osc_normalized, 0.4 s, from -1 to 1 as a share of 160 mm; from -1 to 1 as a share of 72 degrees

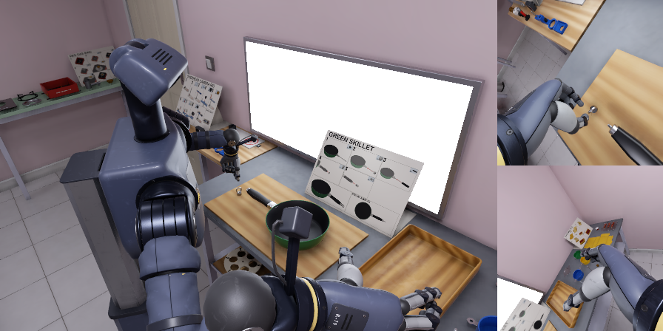R 370 -467 570, 64 67 -38, 68 -72 -12, 96, tips 15 -12 123, 21 106 124, 4 106 125, -13 107 122, -28 104 102. L 288 529 100, 5 -33 -94, 14 -93 33, 8, tips 16 -29 123, 16 -62 123, 6 -44 73, -10 -40 65, -21 -39 58. Camera 157 -747 949, 12 84 -53, 98 -19 -7

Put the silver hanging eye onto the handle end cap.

[0.000, 0.000, 0.000, 0.000, 0.000, 0.000, -1.00, 0.000, 0.000, 0.000, 0.000, 0.000, 0.000, 0.000, 0.000, 0.000, 0.000, 0.000, 0.000, 0.000, 0.000, 0.000, 0.019, -0.060, -0.073, 0.226, 0.124, -0.053, 0.61, 0.000, 0.000, 0.000, 0.000, 0.000, 0.000, 0.000, 0.000, 0.000, 0.000, 0.000, 0.000, 0.000, 0.000, 0.000]
